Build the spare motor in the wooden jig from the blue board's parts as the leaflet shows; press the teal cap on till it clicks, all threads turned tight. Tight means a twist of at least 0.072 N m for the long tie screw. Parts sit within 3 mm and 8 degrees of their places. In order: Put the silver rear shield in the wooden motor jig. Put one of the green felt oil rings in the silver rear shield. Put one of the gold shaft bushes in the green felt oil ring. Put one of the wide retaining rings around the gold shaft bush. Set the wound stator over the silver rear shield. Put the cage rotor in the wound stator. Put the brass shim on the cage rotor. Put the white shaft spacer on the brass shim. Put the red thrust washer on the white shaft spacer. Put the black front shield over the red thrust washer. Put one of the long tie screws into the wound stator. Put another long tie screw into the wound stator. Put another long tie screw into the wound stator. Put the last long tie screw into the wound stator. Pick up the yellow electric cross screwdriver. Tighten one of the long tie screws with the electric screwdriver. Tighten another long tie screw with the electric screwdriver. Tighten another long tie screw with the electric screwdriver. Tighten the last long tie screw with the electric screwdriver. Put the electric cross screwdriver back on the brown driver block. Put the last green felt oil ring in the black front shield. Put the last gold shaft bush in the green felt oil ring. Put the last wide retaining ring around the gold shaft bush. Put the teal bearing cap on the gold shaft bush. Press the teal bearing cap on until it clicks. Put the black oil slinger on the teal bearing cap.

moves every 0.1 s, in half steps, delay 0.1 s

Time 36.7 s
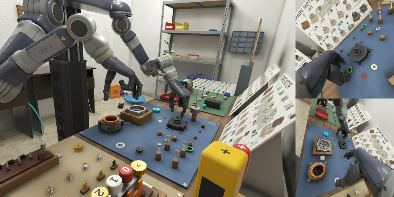C519 R477545386500600500592500540086t515496624i524597626m506598626r490540566l478539560e390535367 L535573431500600500426500567023t515480624i515427625m506457575r490460566l478461559e498539524

hold
hold
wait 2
L497512499
L498524497
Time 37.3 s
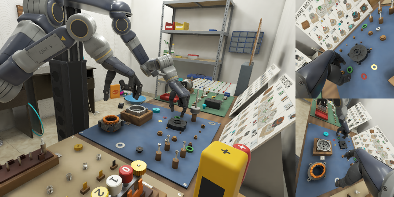C519 R477545386500600500592500540086t515496624i524597626m506598626r490540566l478539560e390535367 L535573431500600500425500566023t515480624i515427625m506457575r490460566l478461559e499539524

L499528498e496502501
L496526501
hold
L498504501
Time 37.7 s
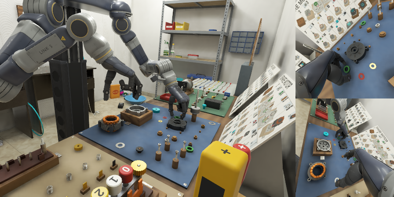C519 R477545386500600500592500540086t515496624i524597626m506598626r490540566l478539560e390535367 L535579431500600500425500566023t515480624i515427625m506457575r490460566l478461559e497540524

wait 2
Lt500497500i500503500
Lt500496500i500504500
hold
Lt500497500i500504500
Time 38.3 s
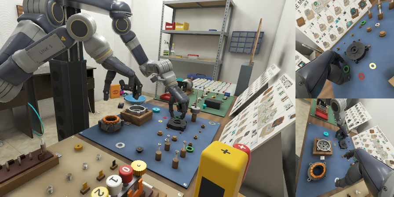C519 R477545386500600500592500540086t515496624i524597626m506598626r490540566l478539560e390535367 L535579431500600500425500566019t515477624i515428625m506457575r490460566l478461559e497540524

Lt500497500i500504500
Li500504500
Lt500497500i500504500
Lt500497500i500505500
Lt500497500i500505500
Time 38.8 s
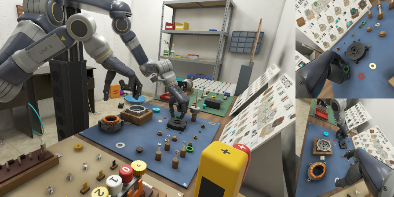C519 R477545386500600500592500540086t515496624i524597626m506598626r490540566l478539560e390535367 L535579431500600500425500566013t515473624i515432625m506457575r490460566l478461559e497540524

Lt499497500i500506500
Lt500499500i500503499m500500499
Lm500500498r500500499l501499499
Lm500500497r500500498l501499498
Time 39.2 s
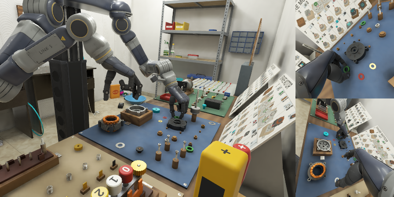C519 R477545386500600500592500540086t515496624i524597626m506598626r490540566l478539560e390535367 L535579431500600500425500566011t515472624i515435626m507457574r490460566l478461559e497540524

L499494503
L497486502500502500500t500497499i500503499m500500498r500500498
L493476500500506500500l500500499
L484470499500512500500i500502500
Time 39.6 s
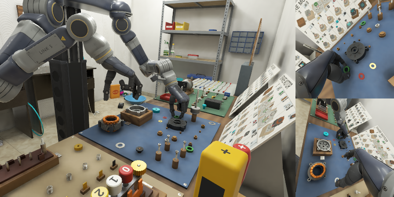C519 R477545386500600500592500540086t515496624i524597626m506598626r490540566l478539560e390535367 L535578431500600500426500567011t515472624i515435625m507457572r490460564l479460558e497540524

L468466496500518500500
L452464494500524500500
L435464491500530500500e513488508
L424466489500534500500
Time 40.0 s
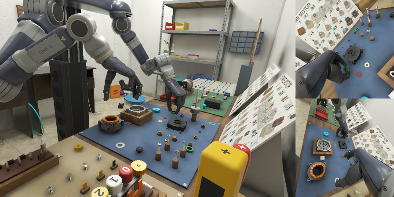C519 R477545386500600500592500540086t515496624i524597626m506598626r490540566l478539560e390535367 L529571430500600500435500576010t515471624i515435626m507457571r490460563l479460557e499538526

L420470490500536500500
L419474488500536500500
L418480487500536500500
L416484488501536502500
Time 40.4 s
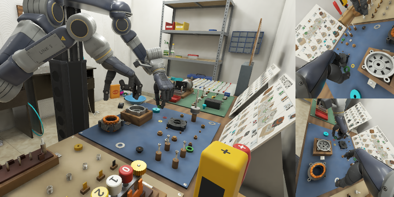C519 R477545386500600500592500540086t515496624i524597626m506598626r490540566l478539560e390535367 L512565427501600500457500590010t515471624i515435626m507457571r490460563l479460557e501536526

L417492489499534503500e514492488
L423500490498532501500
L438510492500528500500
L454518493500522500500
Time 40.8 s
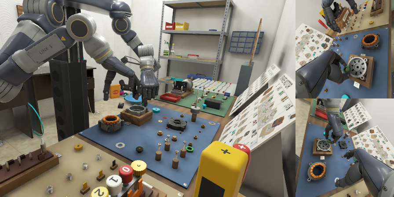C519 R477545386500600500592500540086t515496624i524597626m506598626r490540566l478539560e390535367 L494563424500600500482500598010t515471624i515435626m507457571r490460563l479460557e503535524

L473522497501514502500
L490518500498508501500
L497510502498504501500
hold
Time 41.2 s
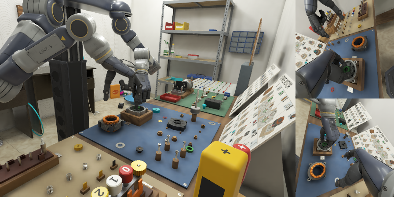C519 R477545386500600500592500540086t515496624i524597626m506598626r490540566l478539560e390535367 L488567423500600500494500600010t515471624i515435626m507457571r490460563l479460557e503536523

hold
hold
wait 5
L498502501
L499504498
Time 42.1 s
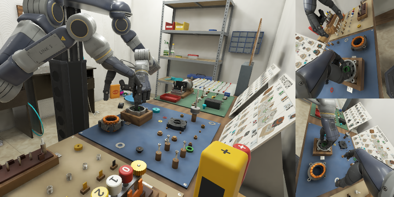C519 R477545386500600500592500540086t515496624i524597626m506598626r490540566l478539560e390535367 L488567423500600500494500600010t515471624i515435626m507457571r490460563l479460557e503536523

L499506498
L498504501
L498504504
hold
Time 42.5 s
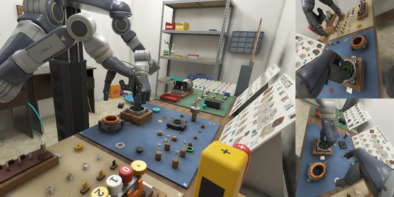C519 R477545386500600500592500540086t515496624i524597626m506598626r490540566l478539560e390535367 L488569423500600500494500600010t515471624i515435626m507457571r490460563l479460557e502536523

L498500501
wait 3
Ri500501500m500498500
Rt500498500i498503500m499484497
Rt500495500i495506499m498460482
Rt500493499i493507498m499455464
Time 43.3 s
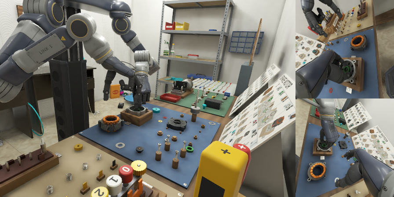C519 R477545386500600500592500540085t515495624i523599626m506592625r490540566l478539560e390535367 L488569423500600500494500600010t515471624i515435626m507457571r490460563l479460557e502536524

Rt500494498i494505498m501467455
Rt500497499
hold
Rm501500496
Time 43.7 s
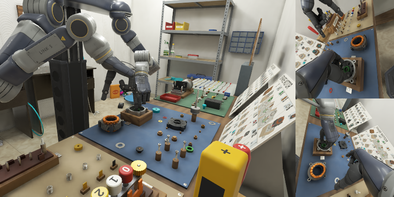C519 R477545386500600500592500540071t515488623i516606624m506544578r490540566l478539560e390535367 L488569423500600500494500600010t515471624i515435626m507457571r490460563l479460557e502536524

hold
hold
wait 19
Rt500503501i500498501 Lt499498500
Rt500514502i499485502 Lt499499500i500501500
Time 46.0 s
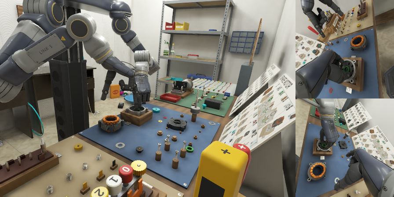C519 R477545386500600500592500540072t515488623i515606624m507544574r490540566l478539560e390535367 L488569423500600500494500600010t515471624i515435626m507457571r490460563l479460557e502536524

Rt501516501i500483502 Lt501500500i500499500
Rt500512500i500487500 Lt501502500i500498500
Rt500509499i500490499 Lt501503500i500497500
Rt500513500i500489500 Lt500504500i500497500
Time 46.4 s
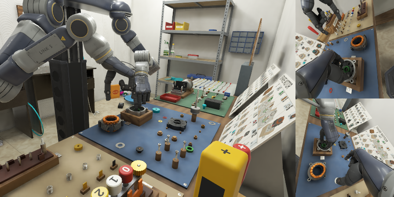C519 R477545386500600500592500540046t515504624i515588625m507544574r490540566l478539560e390535367 L488569423500600500494500600013t515473624i515434626m507457571r490460563l479460557e502536524

Rt500514500i500487500 Lt500502500i500497500m500500501r500500501l500500501
Rt500512500i500488500 Lm500500502r500500502l500500502
Rt500509500i500493500 Lt500501500
Rt500507500i500495500 Lm500500502r500500502
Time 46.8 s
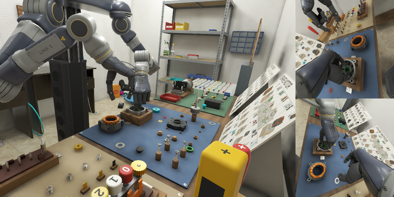C519 R477545386500600500592500540023t515520624i515572625m507544574r490540566l478539560e390535367 L488569423500600500494500600017t515475624i515430626m507457572r490460564l479460558e502536524

Rt500500499i500496500 Ll500501501
Rt501510498i502486497m500500498r500500498l501500498
Rt500503499i500496499m499500500r500499500l501500500
Rt501512498i501491498m500500498r500500499l500500498
